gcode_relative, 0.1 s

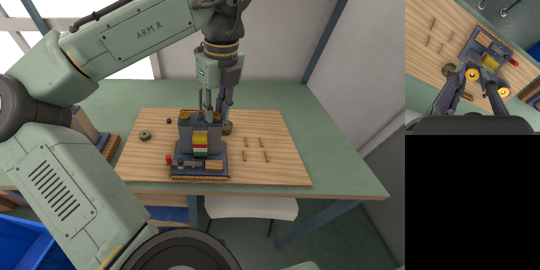R 540 -156 180, 1 0 -100, -25 97 0, 26. Base. Head -17 47. Camera 232 -24 454, 65 -20 -73, -30 -95 0

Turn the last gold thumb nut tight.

G91 G1 X0.0 Y0.0 Z0.5 A0.0 B0.0 C-1.1 S23.3
